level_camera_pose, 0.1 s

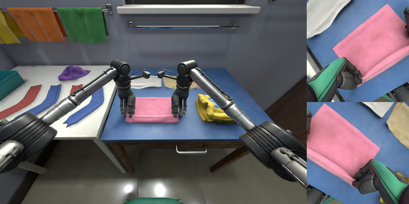R 107 426 323, -4 69 -72, -1 72 69, 0, tips 18 36 124, 22 50 126, 8 48 125, -12 47 122, -28 49 109. L -107 426 323, 3 69 -72, -1 -72 -69, 0, tips 14 -40 125, 21 -53 126, 5 -53 126, -13 -48 122, -28 -49 109. Base. Head 0 33. Camera 1205, 0 72 69, 100 0 0
R527607331496569428499572569000t500500500i500500500m500500500r500500500l500500500 L473606331503569428499428431000t500500500i500500500m500500500r500500500l500500500 B500500500 E500500

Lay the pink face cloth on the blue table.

R526606332496577437499563577000t499516493i498497498m497503498r500508500l498509501 L474606331503577436499436423000t503485493i500505497m499498498r499489501l498492501
